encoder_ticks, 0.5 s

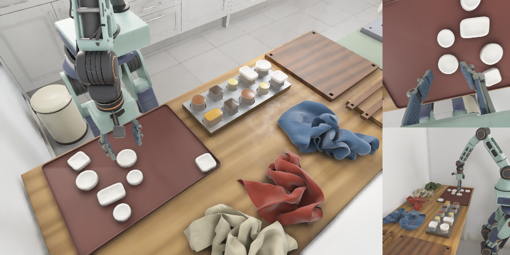R joints 2 32 -21 115 19 36 -35, 439 -146 68, -1 0 -100, -1 -100 0, 70. Torso joints 399. Base. Camera 868 -256 669, -48 40 -78, 62 79 2
2071,2410,1808,3362,2261,2462,1650,70,399,0,0,2048

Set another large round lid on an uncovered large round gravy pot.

2091,2443,1824,3363,2275,2424,1632,70,399,0,0,2048
